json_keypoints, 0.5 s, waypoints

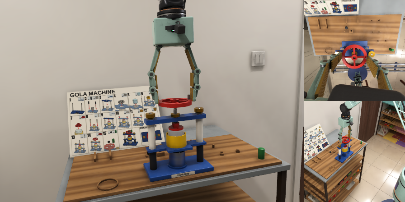R 779 -104 1151, 0 0 -100, -35 -94 0, 108. Base. Camera 144 268 1270, 90 -41 -18, -42 -90 -6
{"arm": {"points": [779.0, -104.2, 1270.7, 801.6, -44.2, 1150.8, 756.3, -163.8, 1150.7]}, "base": [0.0, 0.0, 0.000]}

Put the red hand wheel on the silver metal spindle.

{"arm": {"points": [778.9, -104.2, 1259.5, 799.9, -48.7, 1139.6, 758.0, -159.3, 1139.4]}, "base": [0.0, 0.1, 0.000]}
